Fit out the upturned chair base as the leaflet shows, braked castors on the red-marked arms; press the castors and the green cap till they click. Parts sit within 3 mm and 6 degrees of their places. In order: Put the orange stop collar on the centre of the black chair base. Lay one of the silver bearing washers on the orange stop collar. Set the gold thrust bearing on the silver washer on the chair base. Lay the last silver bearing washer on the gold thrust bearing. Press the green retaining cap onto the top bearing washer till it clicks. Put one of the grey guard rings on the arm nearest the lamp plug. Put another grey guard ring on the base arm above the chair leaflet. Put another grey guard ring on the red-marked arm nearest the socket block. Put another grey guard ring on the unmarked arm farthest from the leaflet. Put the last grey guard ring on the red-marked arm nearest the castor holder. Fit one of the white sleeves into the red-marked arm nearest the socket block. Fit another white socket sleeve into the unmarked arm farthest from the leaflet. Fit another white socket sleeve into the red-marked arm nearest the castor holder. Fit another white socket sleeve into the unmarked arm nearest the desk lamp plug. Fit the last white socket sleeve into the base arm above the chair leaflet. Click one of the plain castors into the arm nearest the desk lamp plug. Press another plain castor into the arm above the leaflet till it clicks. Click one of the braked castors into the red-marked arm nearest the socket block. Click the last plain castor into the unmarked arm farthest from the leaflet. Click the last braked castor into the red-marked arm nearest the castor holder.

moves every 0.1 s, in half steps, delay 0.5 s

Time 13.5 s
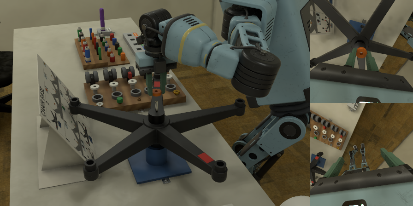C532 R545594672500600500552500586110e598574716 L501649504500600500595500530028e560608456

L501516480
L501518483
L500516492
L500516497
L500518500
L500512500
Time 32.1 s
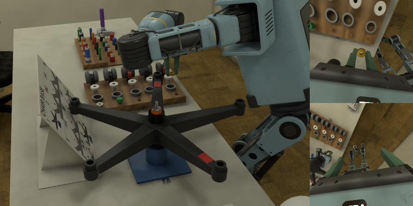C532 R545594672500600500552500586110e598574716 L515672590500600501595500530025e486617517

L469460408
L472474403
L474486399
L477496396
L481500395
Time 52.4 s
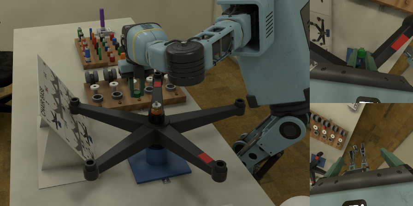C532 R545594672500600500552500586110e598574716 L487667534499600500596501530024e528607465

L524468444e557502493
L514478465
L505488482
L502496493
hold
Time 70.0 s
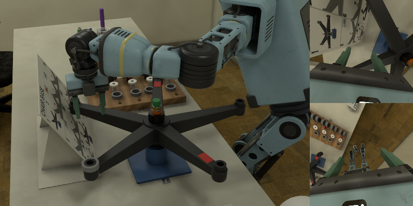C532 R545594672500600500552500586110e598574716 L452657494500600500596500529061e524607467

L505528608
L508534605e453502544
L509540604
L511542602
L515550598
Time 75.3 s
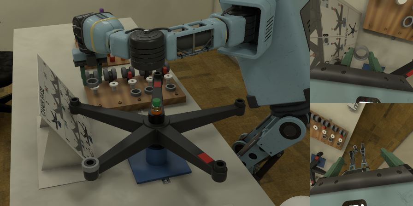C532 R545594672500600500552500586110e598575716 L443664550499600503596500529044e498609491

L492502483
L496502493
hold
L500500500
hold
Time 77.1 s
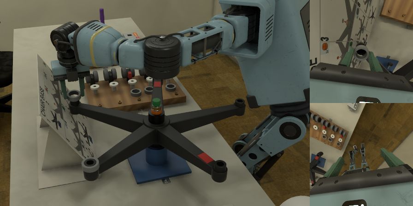C532 R545594672500600500552500586110e598575716 L434662524496599513595500530044e505609482

L500508500
L500506500
hold
hold
L500506500489500497500
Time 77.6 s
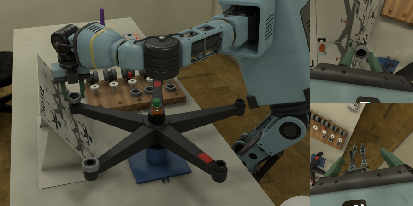C532 R545594672500600500552500586110e598575716 L434664524496599513595500530044e505610483

L500510500478500494500e481494523
L500514500480500494500
L500512500489500497500
L501510499
L500500500497500500500
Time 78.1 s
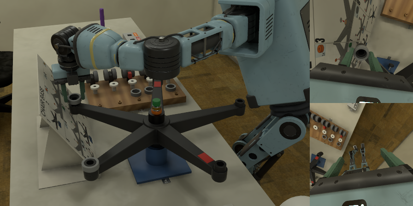C532 R545594672500600500552500586110e598574716 L434665524497599510595500530044e504610484

hold
hold
L500502500500500500510
hold
hold
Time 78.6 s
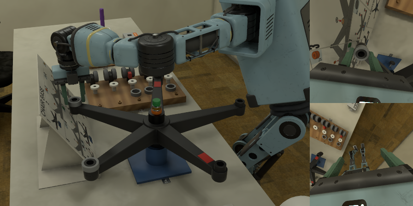C532 R545594672500600500552500586110e598574716 L434668524500600500595500530044e501609487

hold
hold
hold
L500484500
L500470506500502500507
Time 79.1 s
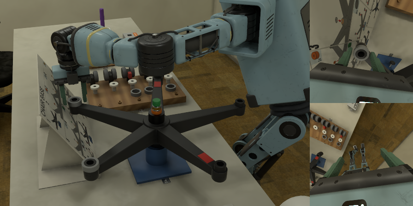C532 R545594672500600500552500586110e598574716 L434668524500600499595500530054e501609487

L502470537503510500500
L505480572501518499500
L517494594500522500500
L534508600500524500500
L548522595500524500500e484502524
L555532591500524500500e485502522
L557538587503524500500
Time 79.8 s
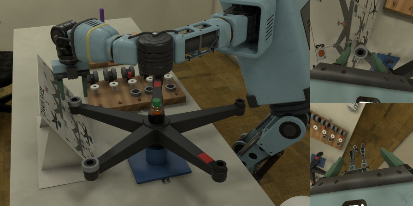C532 R545594672500600500552500586110e598574716 L434663530500600500597500525061e499609490

L560542584501522499500
L561544580500522500500
L563546578500522500500
L564546577501522499500
L563546578501520499500e480514549
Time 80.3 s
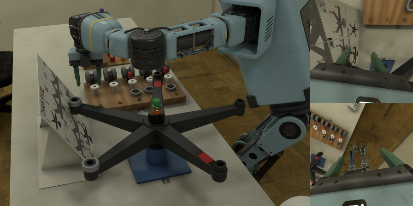C532 R545594672500600500552500586110e598575716 L445668556500600500600500502061e494610497

L563548578500520500500
L561546577500522500500
L560546573501520499500
L553538565503518500500
L539528548500514500500
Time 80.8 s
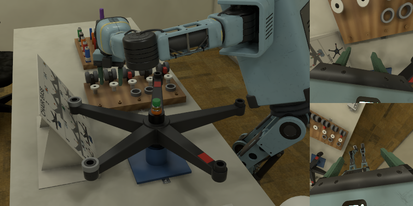C532 R545594672500600500552500586110e598574716 L462680578500600500598500482061e489615508

L525518529500508500500
L512510516500504500500
L505504506
hold
L500500500
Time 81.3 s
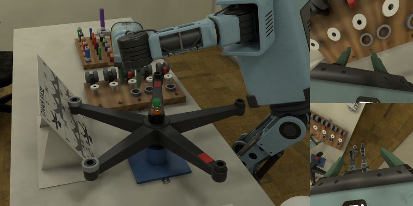C532 R545594672500600500552500586110e598574716 L478692597500600500593500464061e485622523

hold
hold
hold
L500516500
L500532500e501508504
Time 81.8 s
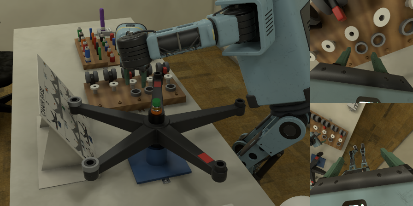C532 R545594672500600500552500586110e598574716 L480694600500600500592500461061e485623525

L500538500e501510504
L500534500
L501526499
L500512500
hold
L500502500
L500500500500500500477
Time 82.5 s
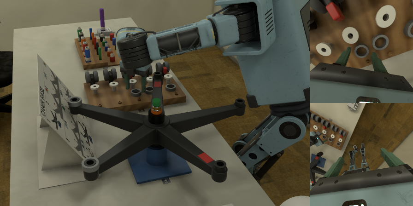C532 R545594672500600500552500586110e598574716 L480701600500600500592500461061e485625527

L500500500
hold
hold
hold
L500500500500500500494
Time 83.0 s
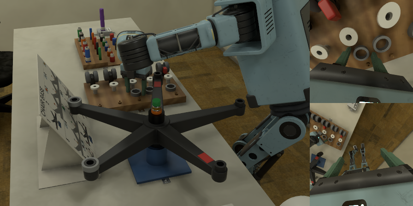C532 R545594672500600500552500586110e598574716 L480703600500600500592500461054e486626527

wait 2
L500484500
L499466499
L500446500
L500434500
L499422501
L500418500e496458493
L500422500
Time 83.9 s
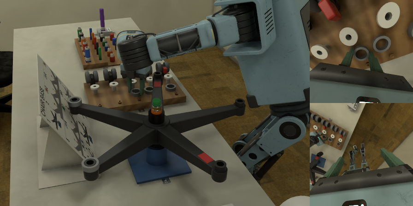C532 R545594672500600500552500586110e598574716 L480700600500600500592500461043e485625526

L500434500
L500452500
L500470500
L500486500
hold
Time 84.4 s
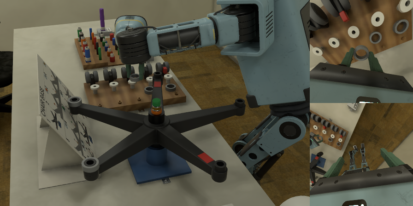C532 R545594672500600500552500586110e598574716 L480681600500600500592500461043e484615524

hold
hold
B500499501
B499495503
B498490507
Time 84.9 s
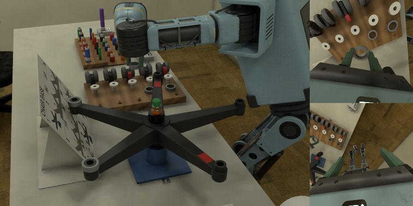C532 R545594672500600500552500586110e598574716 L481671600500600500592500461043e484613524

B496485511
B495480515
B494476518
B494472521
B493469523
B493466525
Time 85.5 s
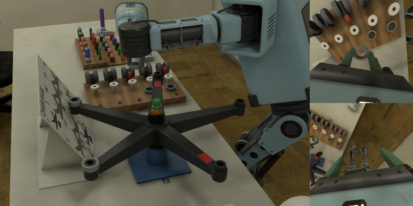C532 R546594673500600500550500587110e598574719 L483671600500600500593500463043e488613524

B492465526
B492464527
B492464527
B492464527
B492465526
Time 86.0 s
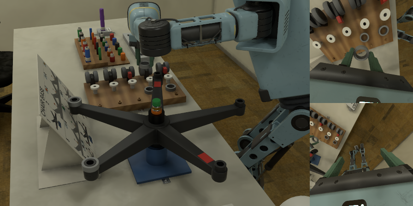C532 R550594680500600500543500590110e598574729 L493671602500600500596500471043e505613526

B493466525
B494469523
B494473521
B494477518
B495481515
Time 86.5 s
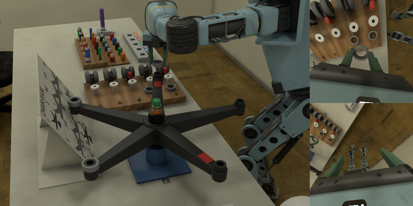C532 R555594688500600500533500594110e597574742 L506671605500600500598500481043e525613530

B497485511
B498490507
hold
hold
hold
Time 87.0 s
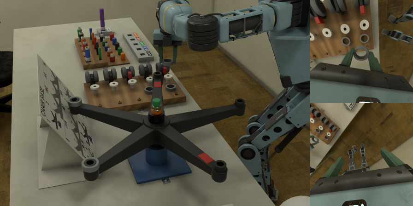C532 R557594694499600500526500597110e596574751 L515671608500600500599500488043e540613535

hold
hold
hold
hold
hold
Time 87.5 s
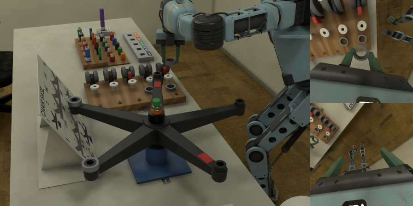C532 R557594695500600500525500597110e595574753 L516671608500600500599500490043e542613536

L503496480500498500500
L506492456
L508488430500496500500
L513486408499494499500
L516486397499492499500
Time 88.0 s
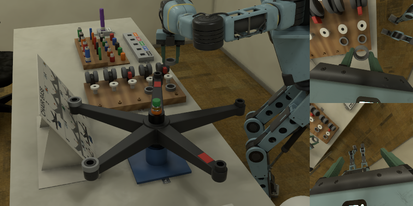C532 R557594695500600500525500597110e595574753 L516671608500600500599500490043e542613536

L515486393497492500500
L515488393497492500500
L515490390497492500500
L515492390497492500500
L515492393497492500500
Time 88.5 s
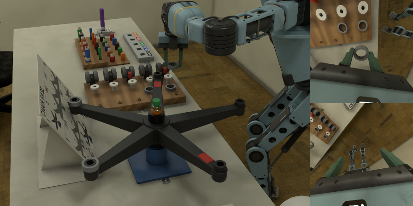C532 R557594695500600500525500597110e595574753 L519668588500600500600500494043e553611519

L515494393496492498500
L515494390494492500500
L515494390496494501500
L516494392497492500500
L516494392496492498500
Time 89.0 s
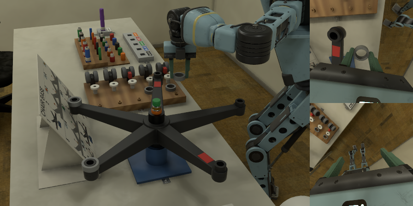C532 R557594695500600500525500597110e595574753 L523665558500600498600500502043e574609502

Re501500501 L513494391496492498500e560500485
L513494391497492500500e554504488
L515494390496492501500
L516494392494492500500
L515494393496492498500
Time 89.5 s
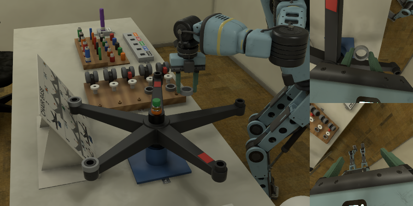C532 R558594695500600500525500597110e595574753 L528664528501600494600500509043e594607494

L513494391497494500500
L515494390497494500500e523502498
L516494392494492500500e513502499
L515494393494492500500e501502499
L513494391497492500500e499500501
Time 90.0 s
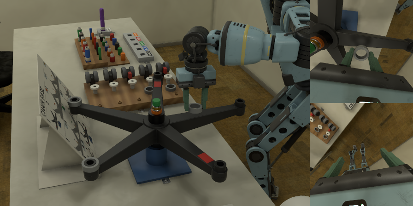C532 R558594695499600500525500597110e595574753 L532662498502600492599499517043e607607492

L513494391497492500500e487500501
L515496399496492498500
L511492410494494500500
L509496434
L503498459497498500500
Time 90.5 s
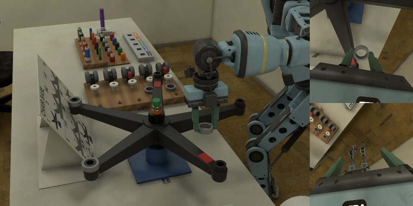C532 R558593695499600500525500597110e596574753 L536661468503599490597500523043e609606491

L499498479
L500500492
L500500497
hold
hold
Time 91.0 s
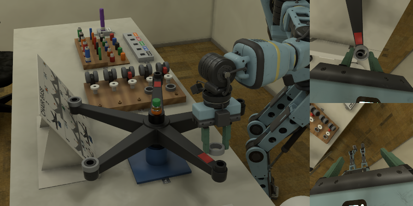C532 R558594695499600500525500597110e595574753 L539660447504599487596500528043e604607492

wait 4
L507508490
L513516482
L512518483
L506514492
L501510499
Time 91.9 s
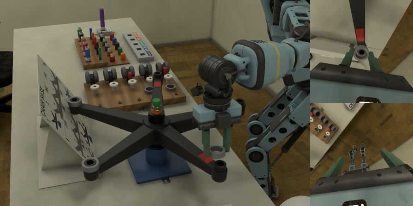C532 R557594695500600500525500597110e595574753 L539660446504599487596500528043e603607492

L501508499
L500506497
L500506497
L500506497
L501508499
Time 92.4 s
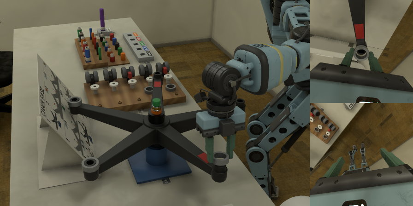C532 R557594695500600500525500597110e595574753 L541663443504599487596500528043e604607492

L500506500
hold
hold
hold
L500506500511498503500
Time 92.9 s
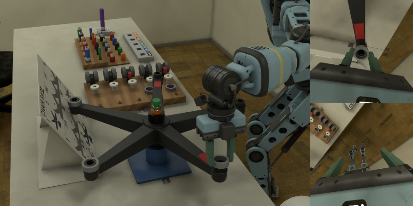C532 R557594695500600500525500597110e595574753 L542665442504599487596500528043e603607492

L500512500520498506500
L500512500520500506500
L500510500513500505500
L499506501
hold
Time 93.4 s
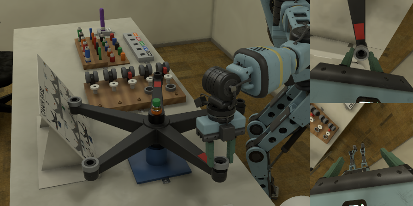C532 R558594695500600500525500597110e595574753 L542666442503599490596500529043e602607492

hold
L500500500500500500511
hold
hold
hold
